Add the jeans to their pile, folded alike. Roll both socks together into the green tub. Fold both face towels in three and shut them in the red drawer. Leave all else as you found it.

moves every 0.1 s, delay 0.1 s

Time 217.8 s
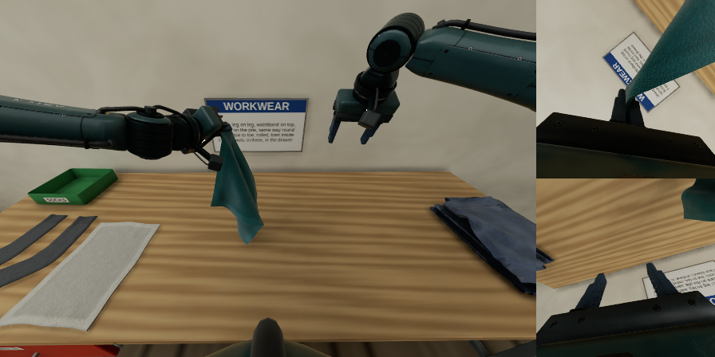C535 R553549361503591542400500509071e607516290 L474541370536529589420558513003e394503282 E500535

R519510489500497499500 L501489495500505518500e508481490
R520510489500497499500 L501489496500506519500e509481490
R520510489499497500500 L501489496500506518500e510481490
R520510488499497500500 L502489496501506518500e511481490
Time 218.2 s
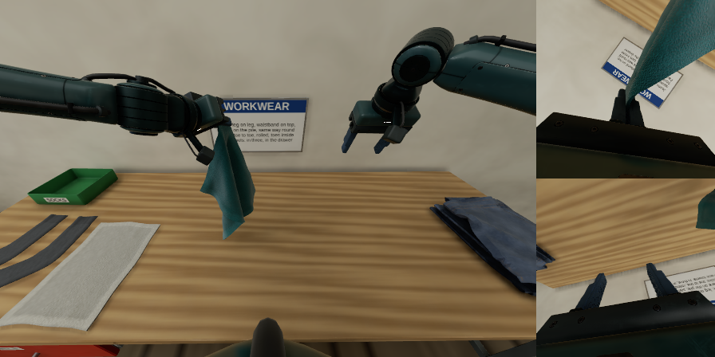C535 R560553357502590543400500505071e613519286 L474537369534537586410538520003e397497279 E500535

R519510488500497500500 L502489496501506518500e511484491
R519509488500497500500 L501488496500506518500e509486492
R518509489500497500500 L500489496500505517500e507490494
R511506493 L501494497500503511500
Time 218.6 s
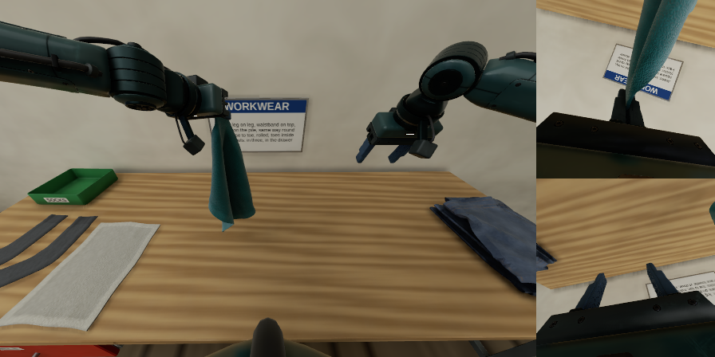C535 R568557352500591542400500500071e620524278 L475532367531545584405514528003e401490275 E500535

hold
L500500500
hold
hold
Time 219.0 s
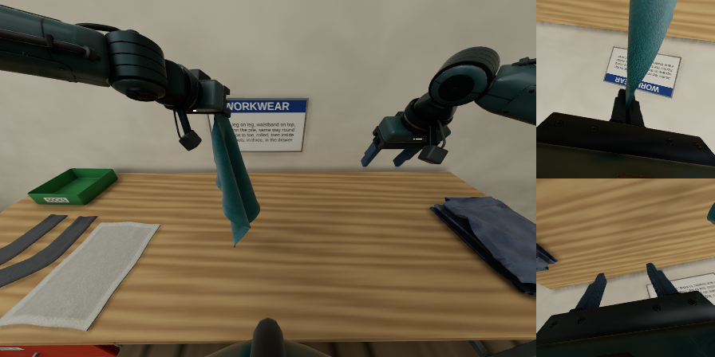C535 R570558351500590543400500499071e623525275 L475531366529547583405508529003e403489274 E500535

R501500500
hold
L499500500500501500500
hold
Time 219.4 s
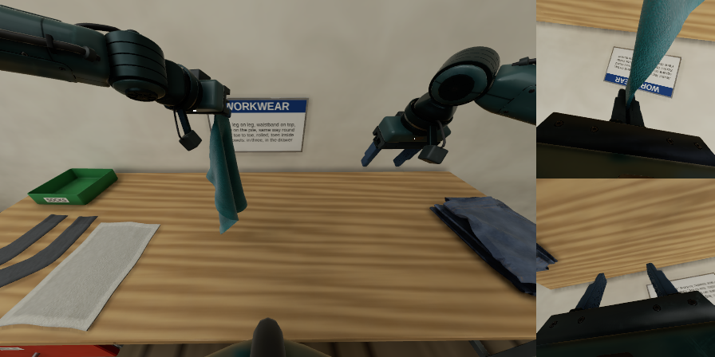C535 R570558351500590543400500499071e623525275 L475531366529547583405508529003e402489274 E500535

L500500500
hold
hold
hold
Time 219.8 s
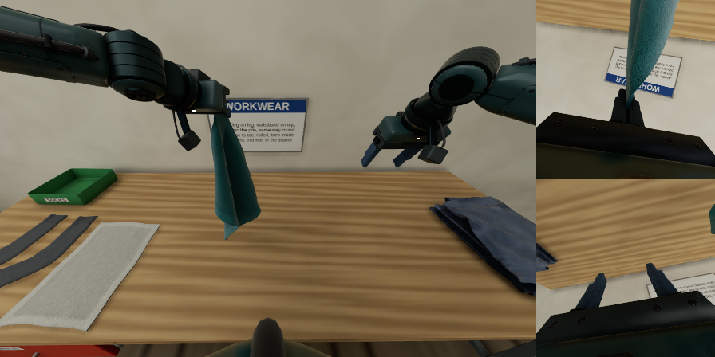C535 R570558351500590543400500499071e623525275 L475531366530547583405508530003e402489274 E500535

hold
hold
hold
hold
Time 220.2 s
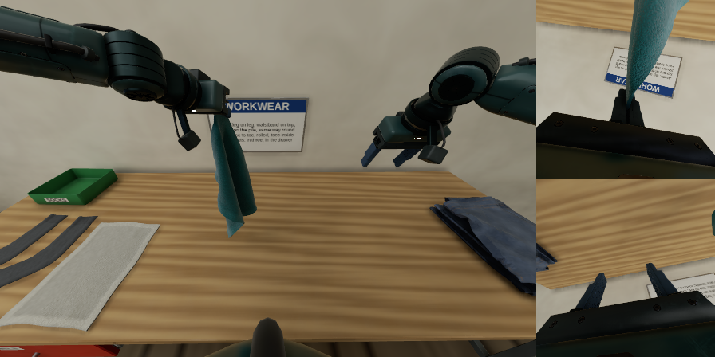C535 R570558351500590543400500499071e623525275 L475531366530547583405508530003e402489274 E500535

hold
hold
hold
hold
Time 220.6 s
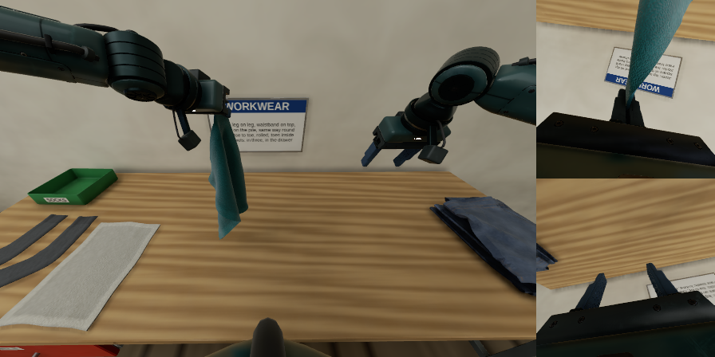C535 R570558351500590543400500499071e623525275 L475531366530547583405508530003e402489274 E500535

hold
hold
hold
hold
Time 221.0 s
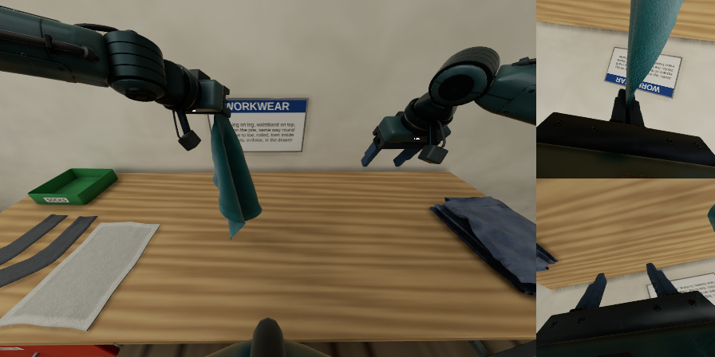C535 R570558351500590543400500499071e623525275 L475531366530547583405508530003e402489274 E500535

hold
hold
hold
hold
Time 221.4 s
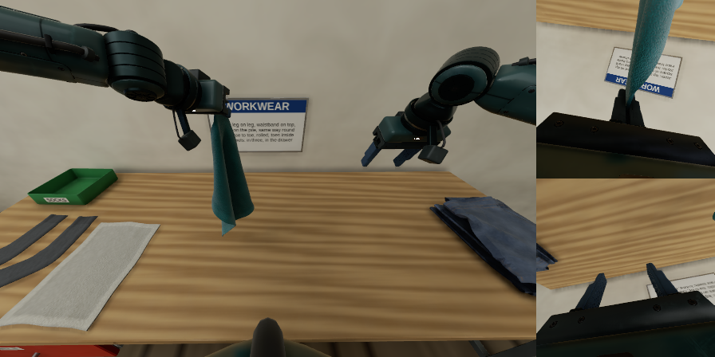C535 R570558351500590543400500499071e623525275 L475531366530547583405508530003e402489274 E500535

hold
hold
hold
hold
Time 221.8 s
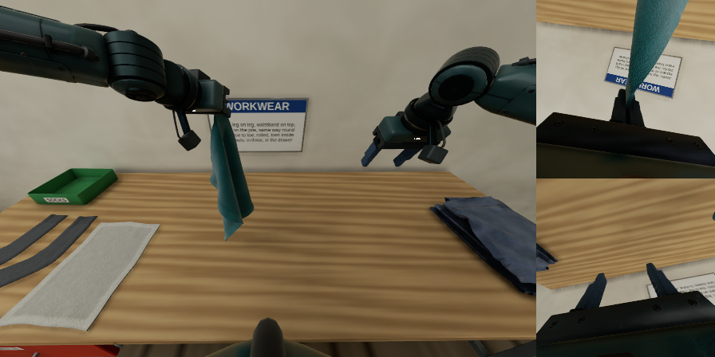C535 R570558351500590543400500499071e623525275 L475531366530547583405508530003e402489274 E500535

hold
hold
hold
hold
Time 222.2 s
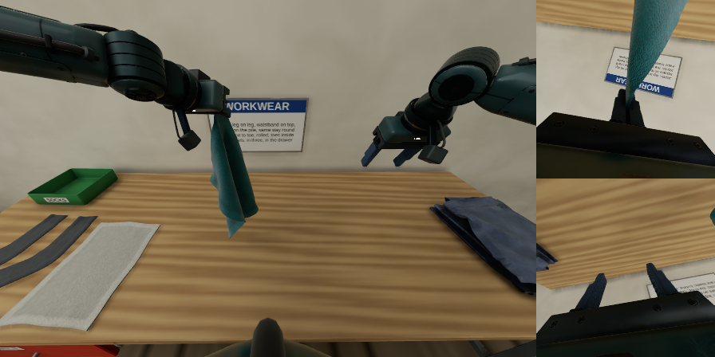C535 R570558351500590543400500499071e623525275 L475531366530547583405508530003e402489274 E500535

hold
hold
hold
hold
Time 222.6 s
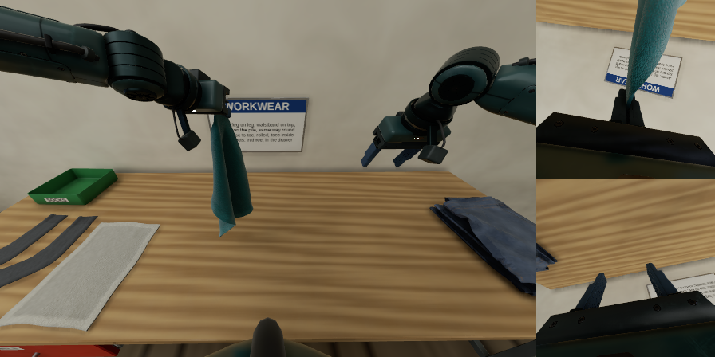C535 R570558351500590543400500499071e623525275 L475531366530547583405508530003e402489274 E500535

hold
hold
hold
hold
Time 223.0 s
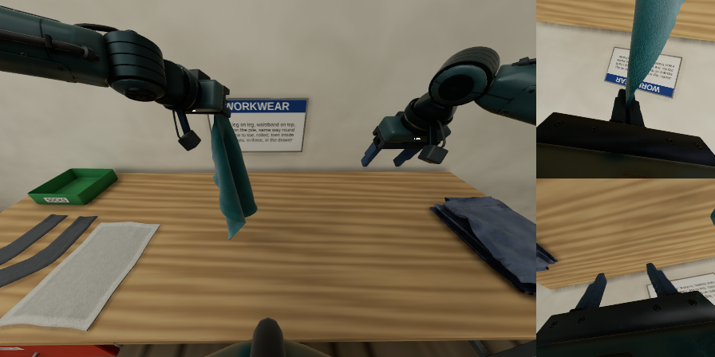C535 R570558351500590543400500499071e623525275 L475531366530547583405508530003e402489274 E500535

hold
hold
hold
hold
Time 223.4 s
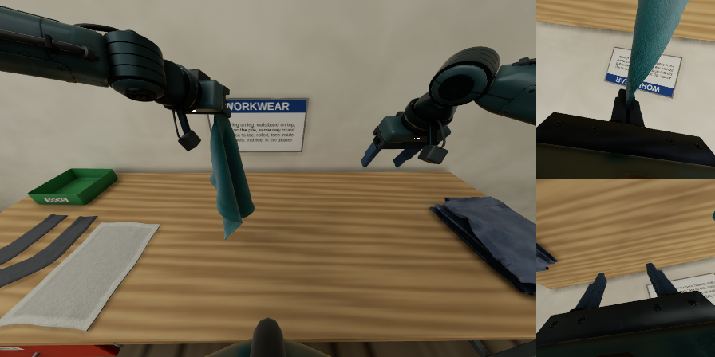C535 R570558351500590543400500499071e623525275 L475531366530547583405508530003e402489274 E500535

hold
hold
hold
hold
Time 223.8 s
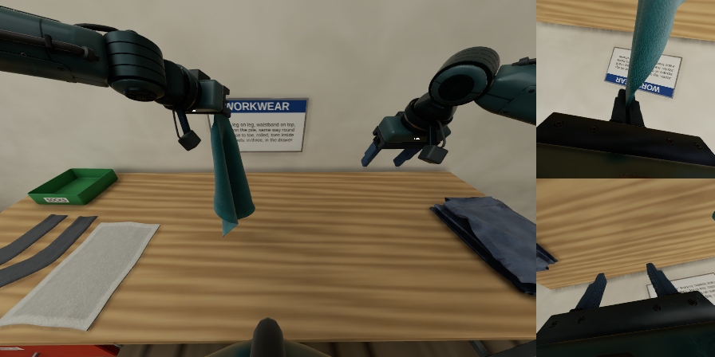C535 R570558351500590543400500499071e623525275 L475531366530547583405508530003e402489274 E500535

hold
hold
hold
hold
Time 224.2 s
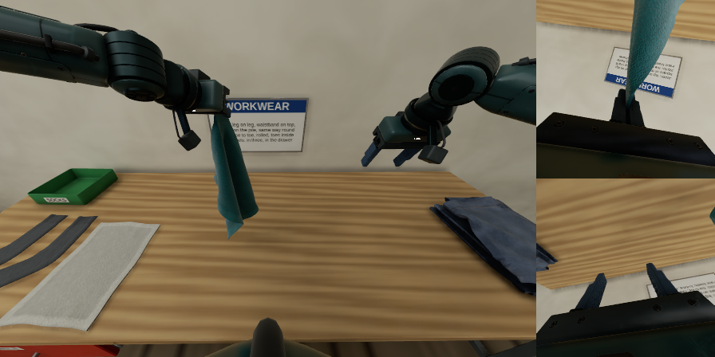C535 R570558351500590543400500499071e623525275 L475531366530547583405508530003e402489274 E500535

hold
hold
hold
hold
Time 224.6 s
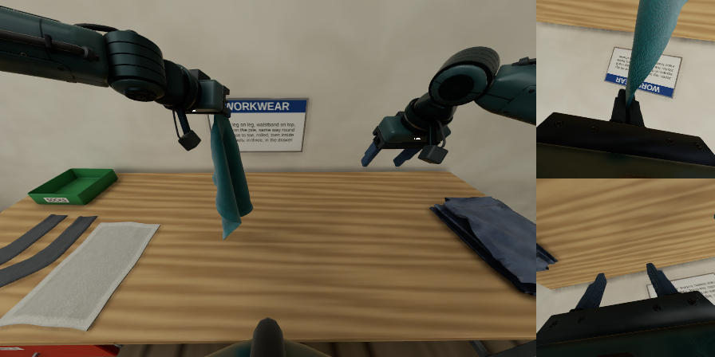C535 R570558351500590543400500499071e623525275 L475531366530547583405508530003e402489274 E500535

hold
hold
hold
hold
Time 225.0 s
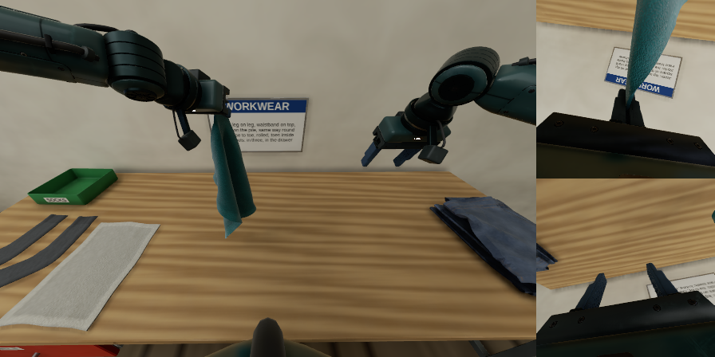C535 R570558351500590543400500499071e623525275 L475531366530547583405508530003e402489274 E500535

hold
hold
hold
hold
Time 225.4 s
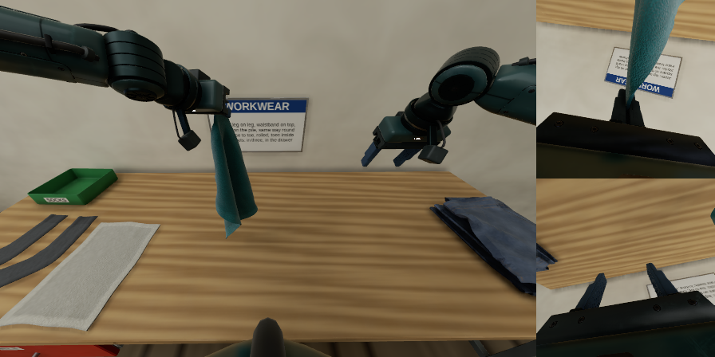C535 R570558351500590543400500499071e623525275 L475531366530547583405508530003e402489274 E500535

hold
hold
hold
hold
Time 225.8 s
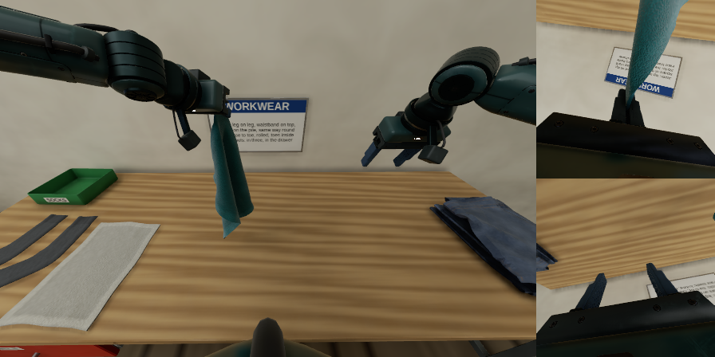C535 R570558351500590543400500499071e623525275 L475531366530547583405508530003e402489274 E500535

hold
hold
hold
hold
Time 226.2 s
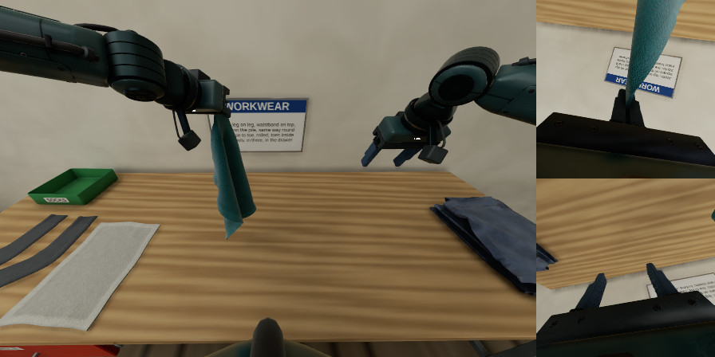C535 R570558351500590543400500499071e623525275 L475531366530547583405508530003e402489274 E500535

hold
hold
hold
hold
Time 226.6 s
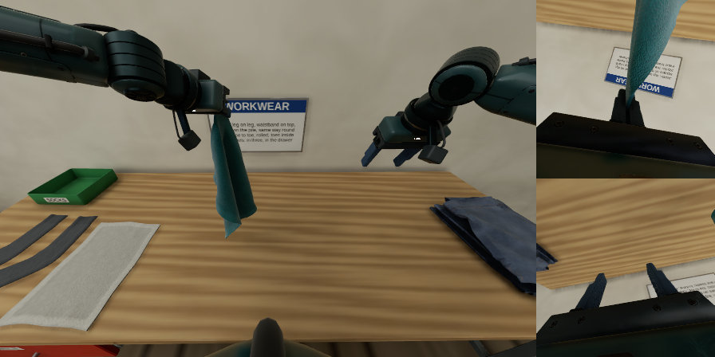C535 R570558351500590543400500499071e623525275 L475531366530547583405508530003e402489274 E500535

hold
hold
hold
hold
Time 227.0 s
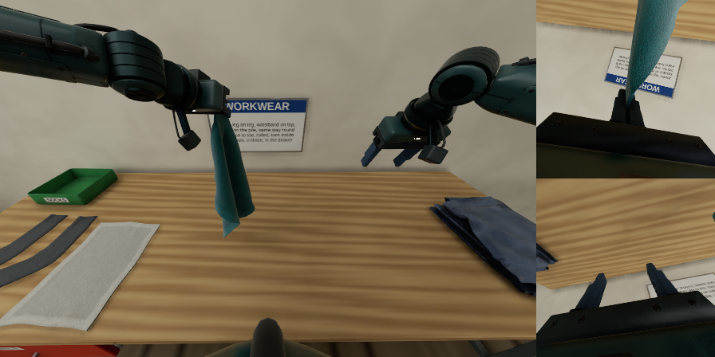C535 R570558351500590543400500499071e623525275 L475531366530547583405508530003e402489274 E500535

hold
hold
hold
hold
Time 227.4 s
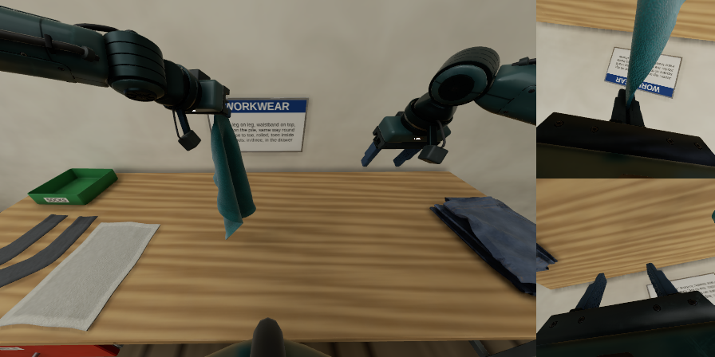C535 R570558351500590543400500499071e623525275 L475531366530547583405508530003e402489274 E500535

hold
R496506501496504505500 L502501498499503501500
R492511501492508509500 L503501496498507501500e492506500
R490513502490510511500 L504500495497509500500e488510501
R489513502490510511500 L504501495497509500500e489511502
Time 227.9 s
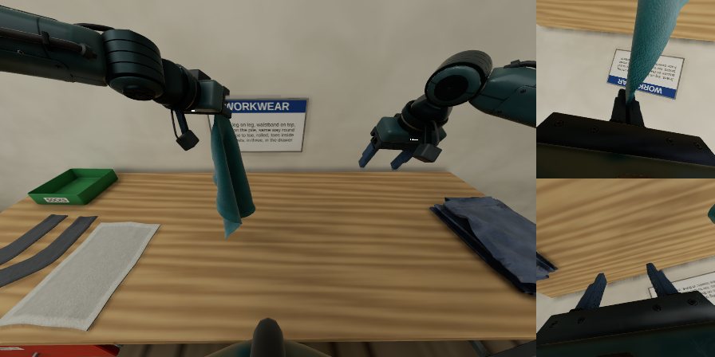C535 R568561351496593537400494505071e622525277 L475531366533549581406507534003e401490274 E500535

R490513502490510512500 L504501495497509501500e490511502
R490513501490510512500 L504500494498509501500e490511503
R490513501490510511500 L504500494498509500500e490512504
R489513502490510511500 L504501494497509500500e491513505
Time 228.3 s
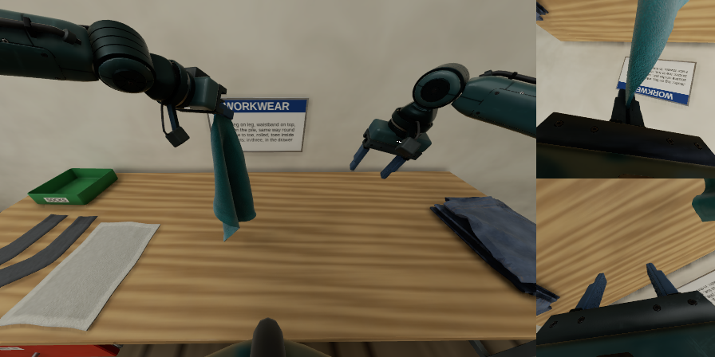C535 R564566352484596524405479522071e620527281 L477531363543552574411508546003e396494275 E500535

R489513502490510511500 L504501495497509500500
R490512502491510511500 L504500495497509500500
R490511502491510512500 L504500494497509501500
R490511502490510512500 L504500494497509501500
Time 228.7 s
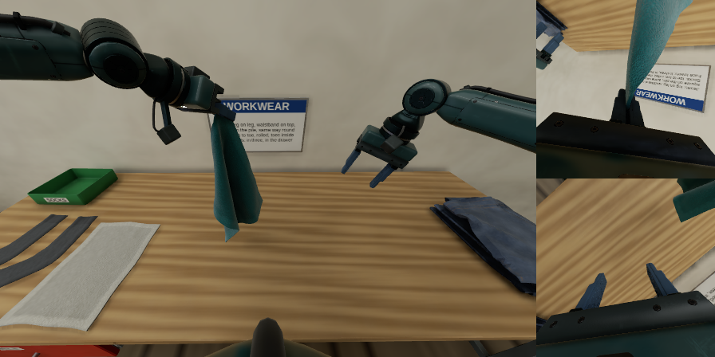C535 R560572353472595513414469540071e618530284 L479531361552555565418511556003e393500277 E500535

R489512503490510511500 L504500494497509500500
R489512503491510511500 L504501494498509500500
R489511502491510511500 L503501494498509500500
R490511502490510511500 L504500494497509500500
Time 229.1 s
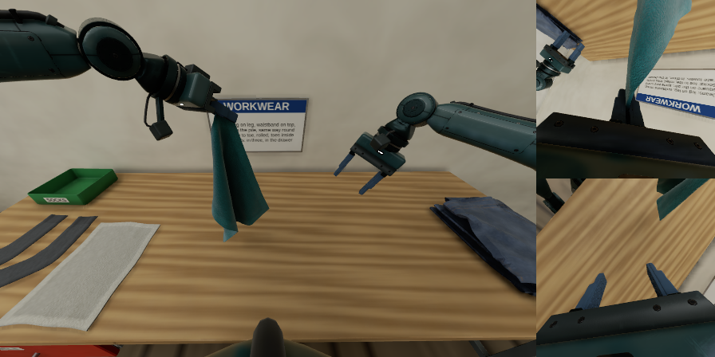C535 R555576354457590505427462557071e617534286 L481532358559558556426512566003e391505279 E500535

R490511503490510512500 L505500493497509501500e498517511
R490511504490510512500 L505500493497510501500e497529517
R490511503491509511500 L507501493497510501500e499542524
R490510503491509510500e499507502 L503500495498508500500e501551526
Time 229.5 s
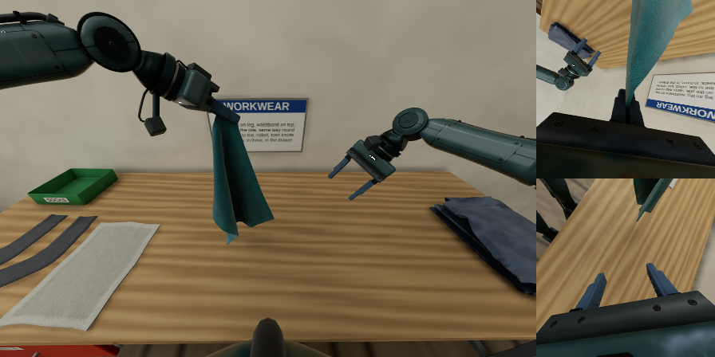C535 R551581355443582500444461573071e616539288 L482532356566561545435514575003e390512284 E500535

R488509504491509510500 L498499498499504499500e501538517
R484508504491509510503
R482507504491509511500
R483507505491510511500
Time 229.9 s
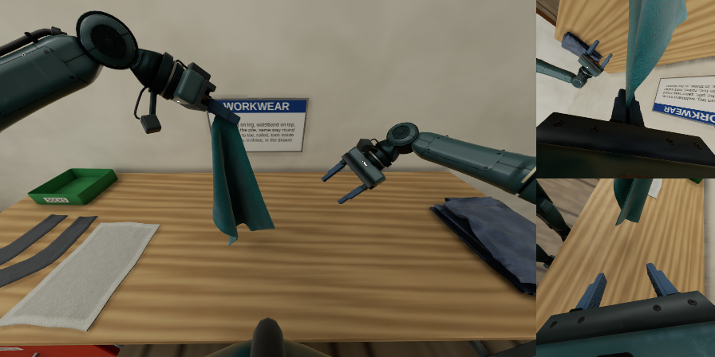C535 R545585356431572498460465585072e615543289 L482532354569561539441517579003e390527291 E500535

R483508506491510511500
R483507506491509511500
R483507505491509511500
R483507506491510511503
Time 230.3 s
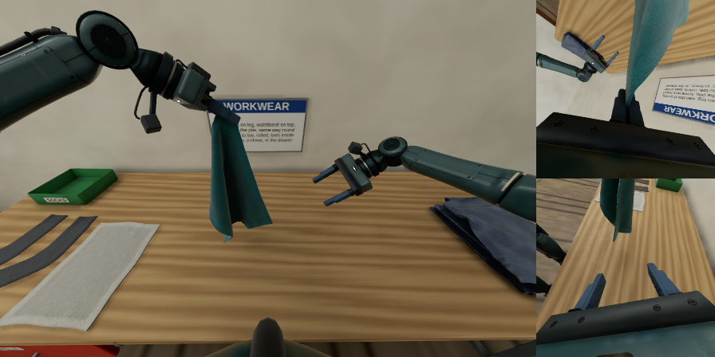C535 R538588359420560499478472593074e613548291 L483532354569561539441516579003e390527291 E500535

R483507506491510511500
R483507506491510511500
R484508506491509510500e495521500
R484507506491509510503e494525499
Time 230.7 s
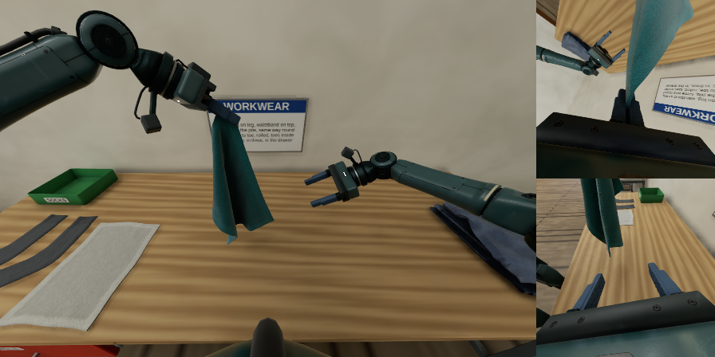C535 R530591361411546504496483599077e611555292 L483532354569561539441516579003e390527291 E500535

R483507506491510511500e494526498
R484507507491510511500e494524497
R490505504494506507500e495516499
R496502502
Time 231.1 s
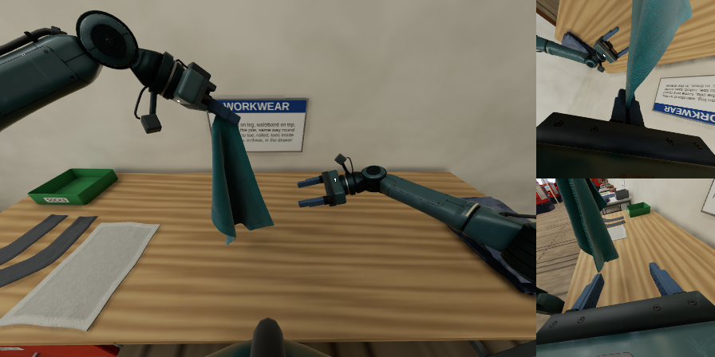C535 R523594364406533511511498599080e609565291 L483532354569561539441516579003e390527291 E500535

hold
R500500500500500500500
hold
hold
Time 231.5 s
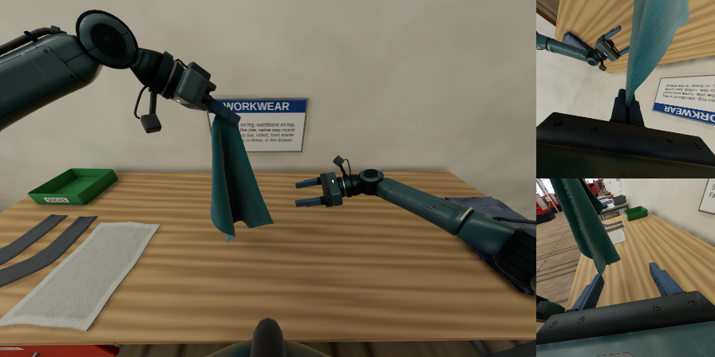C535 R522595365406531513513500599080e608567291 L483532354569561539441516579003e390527291 E500535

hold
hold
hold
hold
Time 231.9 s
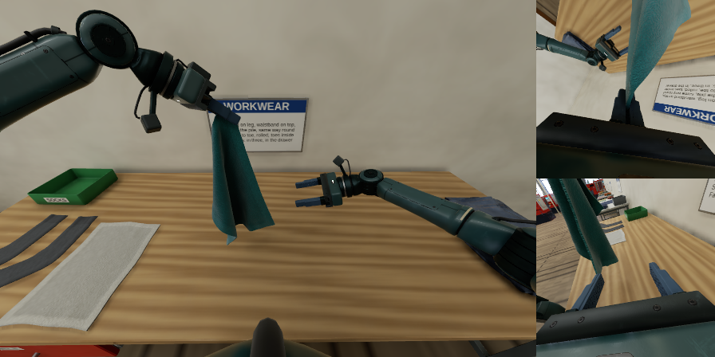C535 R522595365406531512513500599080e608567291 L483532354569561539441516579003e390527291 E500535

hold
hold
hold
hold
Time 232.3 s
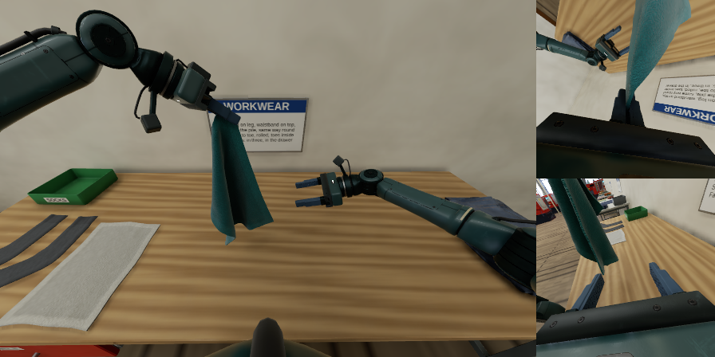C535 R522595365406531512513500599080e608567291 L483532354569561539441516579003e390527291 E500535

hold
hold
hold
hold
